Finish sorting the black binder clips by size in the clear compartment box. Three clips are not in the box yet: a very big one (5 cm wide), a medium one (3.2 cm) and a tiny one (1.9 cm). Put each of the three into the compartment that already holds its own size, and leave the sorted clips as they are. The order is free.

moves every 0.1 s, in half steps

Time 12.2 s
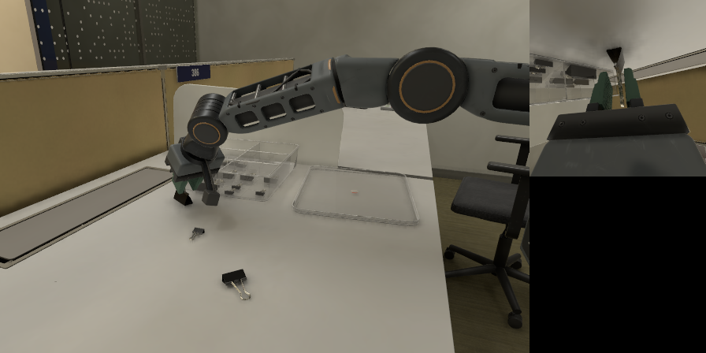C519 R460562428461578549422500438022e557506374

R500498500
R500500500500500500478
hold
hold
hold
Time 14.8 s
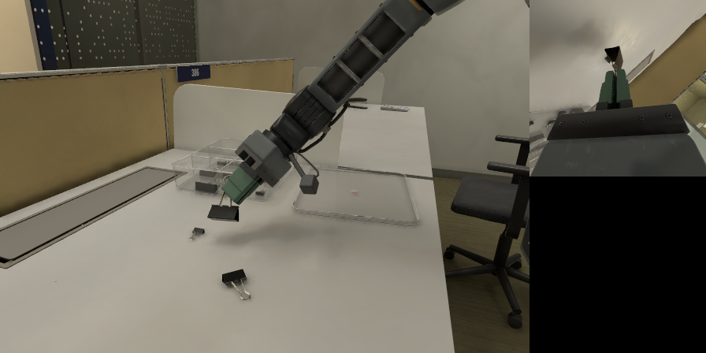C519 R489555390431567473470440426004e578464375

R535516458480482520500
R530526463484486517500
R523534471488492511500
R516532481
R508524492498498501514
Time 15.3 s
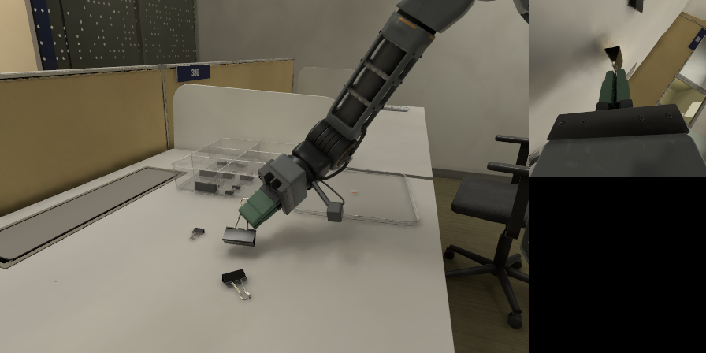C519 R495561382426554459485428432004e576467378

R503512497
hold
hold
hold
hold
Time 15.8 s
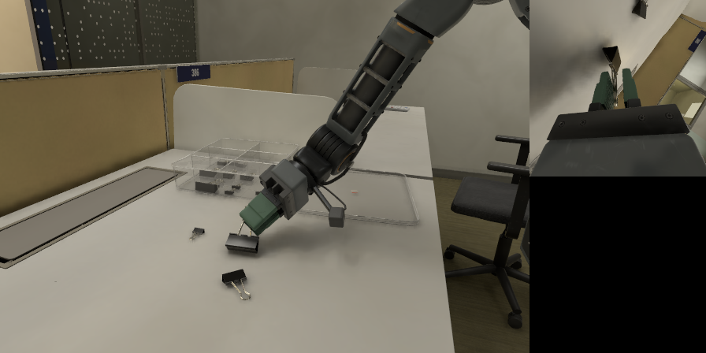C519 R496563381427554458486428432018e575468378

hold
hold
R514498496
R529496492
R541492489500504494500
R543490489498508484500
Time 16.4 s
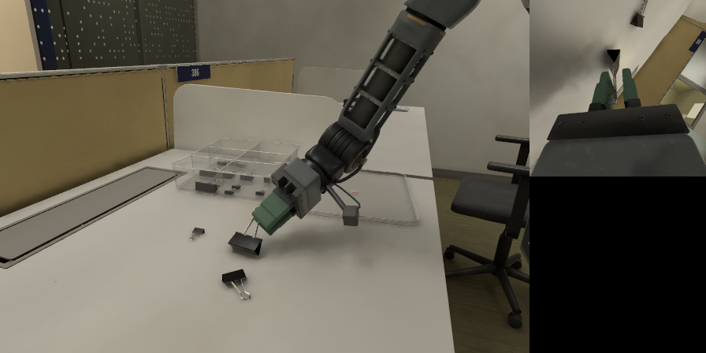C519 R502562380428556460482428433018e578464377

R526488489498514476500
R506490492496518470500
R493492496498520468500
R491492498498522468500
R493494498498524469500
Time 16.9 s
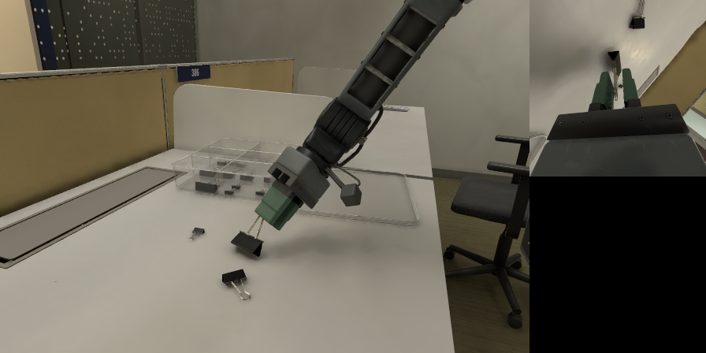C519 R503559378439573470452436441018e582458371

R491494498500526469500
R491496498500526469500
R491494498501526471540
R491496498503528472540
R489498499504530474540
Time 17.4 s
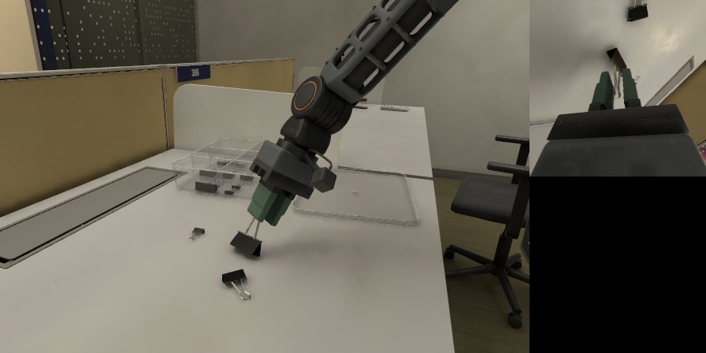C519 R501558378453587482426451453018e581456366

R489500499504530474540
R492502500506530474540
R492502500507530473539
R492504500508532475500
R490504501509532479500
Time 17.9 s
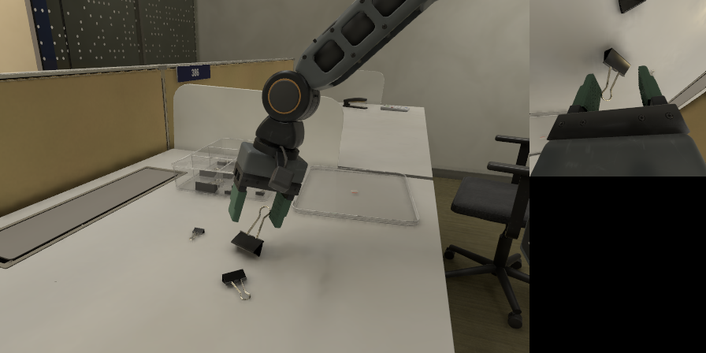C519 R498559377474596499406474477064e577459362

R490504501511532479500
R490504501511532479500
R492504500513532480500
R492502500514532482500
R490502501514532484500
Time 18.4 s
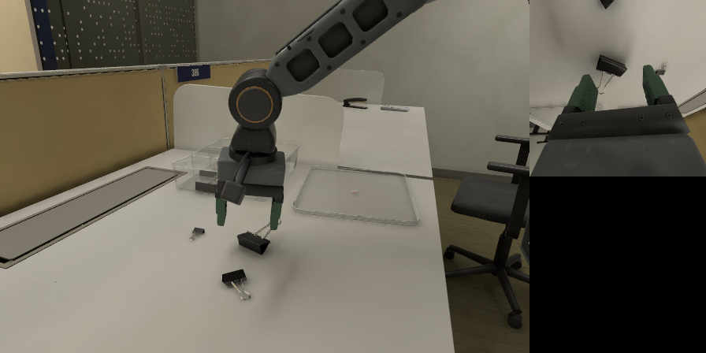C519 R496559378494599515400493504072e570466358

R490504501517532485500
R492504500517528485500
R496502499510518491500
R498500501
hold
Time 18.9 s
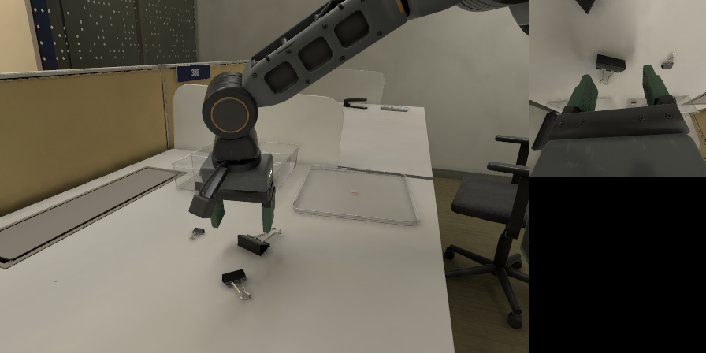C519 R494560378505597524402500521072e565472356

hold
hold
hold
hold
R505506503500510500500
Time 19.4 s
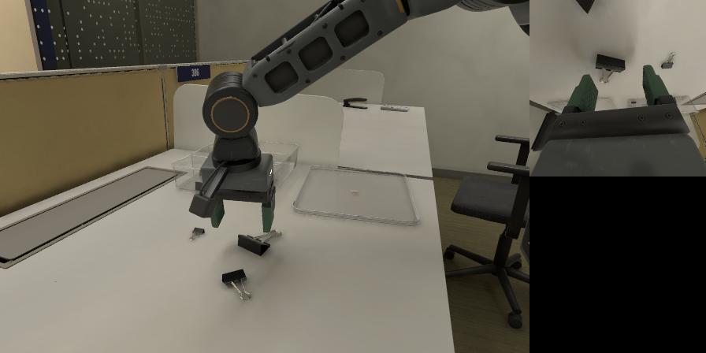C519 R494560378505597524402500522072e565472356

R510510506500522500500
R512512505500528500500
R509508504500532500500
R507508502500534500500
R507508502500534500500
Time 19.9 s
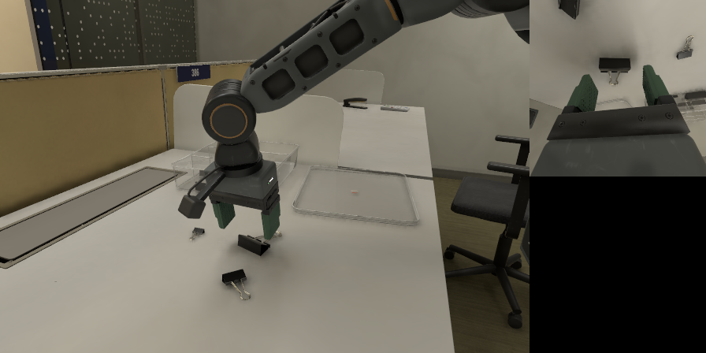C519 R496562379511597521412500548072e564474357

R507508502500534500500
R507512502500532500500
R508524506500524500500
R508532508502514499460
R508530506500506500460
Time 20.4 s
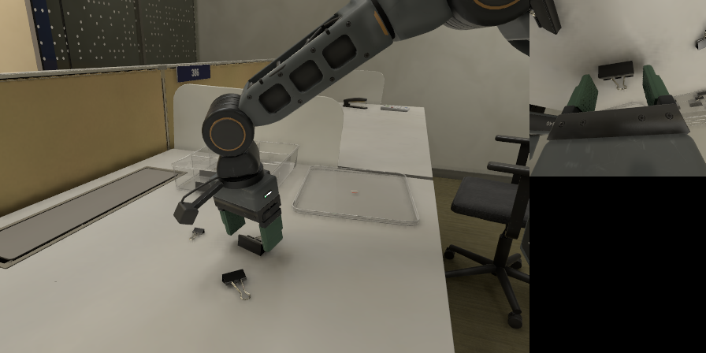C519 R499568380516597519425500566071e563477359

R505522503500502500460
R503510503500500500460
R501504502500500500460
R500500500500500500460
R500500500500500500490
R500500500500498500490
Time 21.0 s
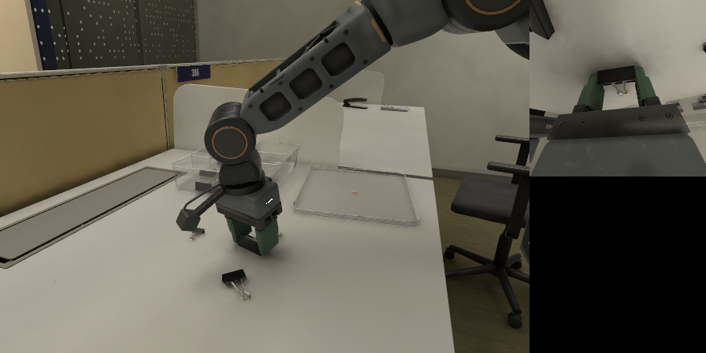C519 R499570381516597518425500566050e562478359

R500500500500498500490
R500500500500500500500
hold
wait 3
R497478505500498500500
R495458512500494500500
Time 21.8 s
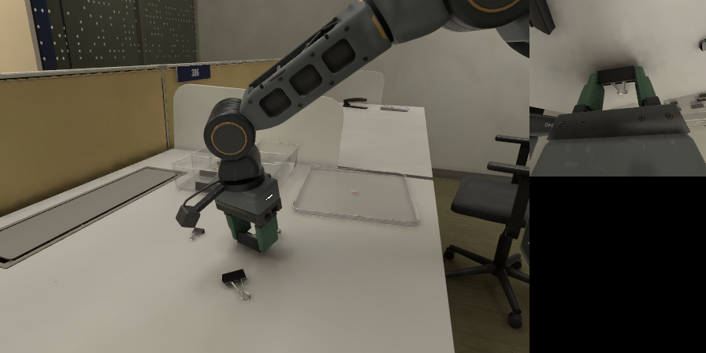C519 R499569381516597518424500565049e562478359

R490454523497482505500
R484464535496470507500
R482472542498466507500
R481478544498464507500
R479480545498464509500
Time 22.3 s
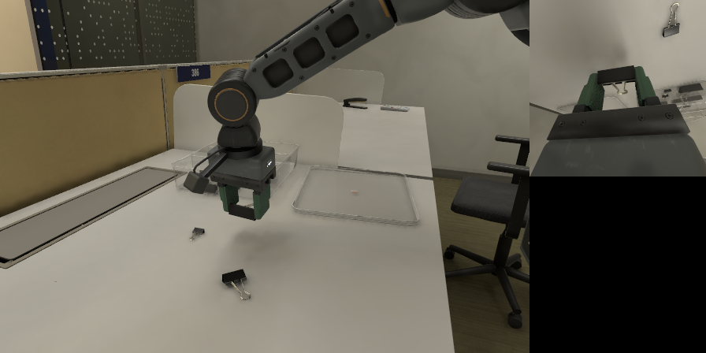C519 R494559391505598519409496541049e566474363

R481482544501464510500
R480482542503464510500
R481484544502464508500
R481486544502464508500
R481486544504464507500
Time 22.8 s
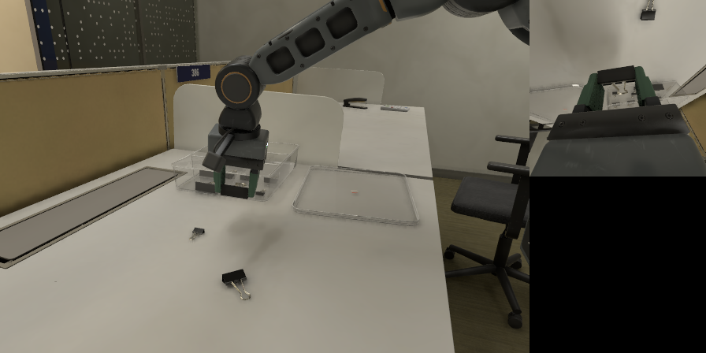C519 R489555403490598520401488509049e567473368

R481486544504464509500
R481486546506464509500
R481486544506464509500
R479486545508464508500
R481486544508466508500
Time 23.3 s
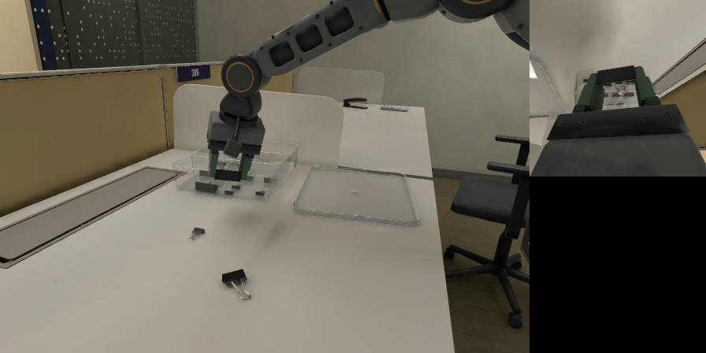C519 R484551415477595520405482475049e568474373

R481486544510466508500
R481484544510464508500
R481486544510466508500
R481486544513466509500
R481486544515466509500
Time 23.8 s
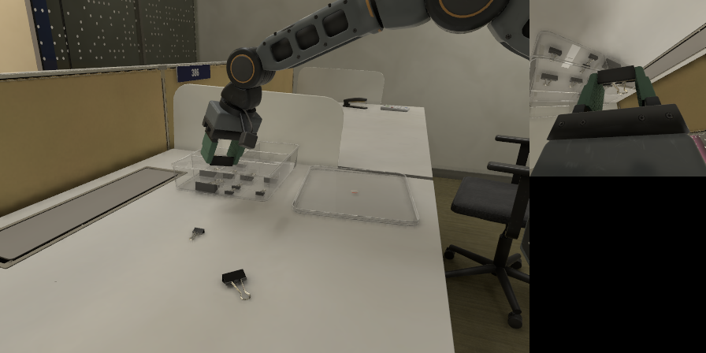C519 R479547427463591521419480445049e569477379

R481486544514468507500
R479488547515468509500
R479490547517468508500
R481490546519466508500
R481494544519468508500
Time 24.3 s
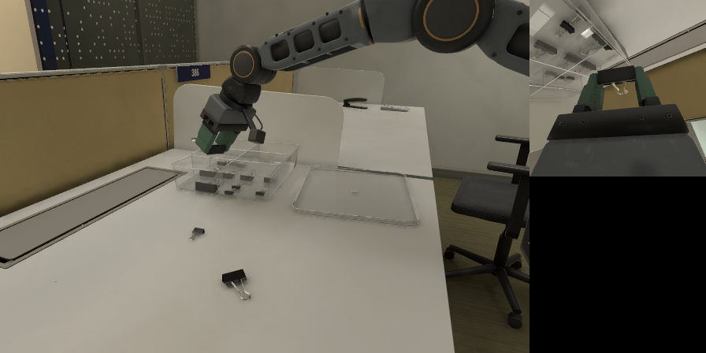C519 R474544439452585521441486421049e569484385

R481500546519468510500
R481506546519470510500
R482512544520470507500
R484518533519474508500
R488520524516480506500
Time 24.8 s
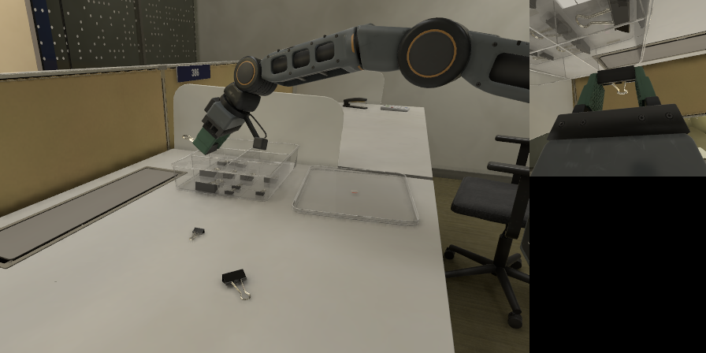C519 R469547450441578521464498407049e568496391

R493512514509488504500
hold
hold
hold
R501522502
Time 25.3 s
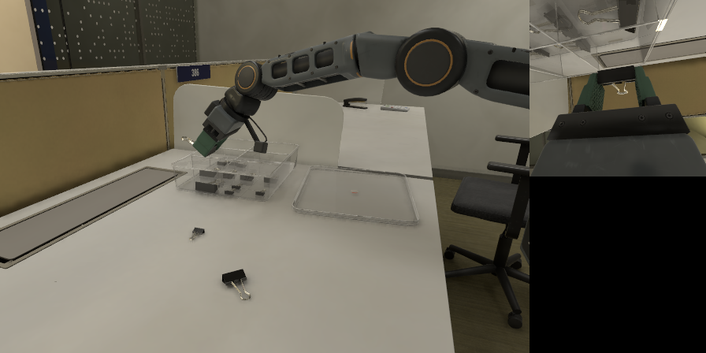C519 R469548451439576521468500405049e568499392

R503542503
R503556503
R501554502
R500546500
R500530500500500500510
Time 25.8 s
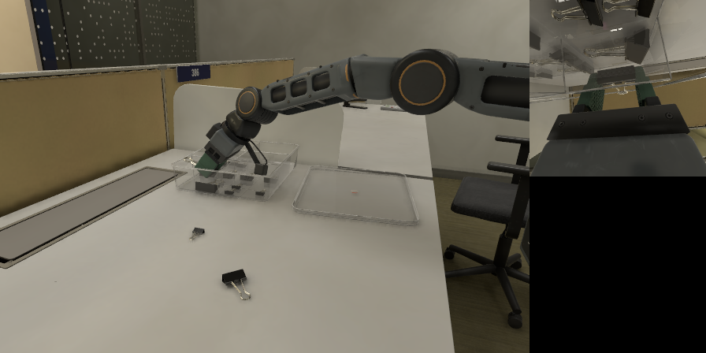C519 R469561452439577521468500405049e567507393

R500512500500500500508
R500504500
hold
hold
hold
hold
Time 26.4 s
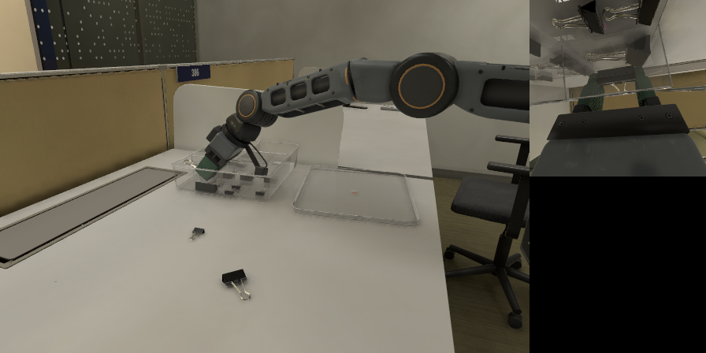C519 R469562452439577521468500405053e567508393

hold
hold
hold
hold
R500480500
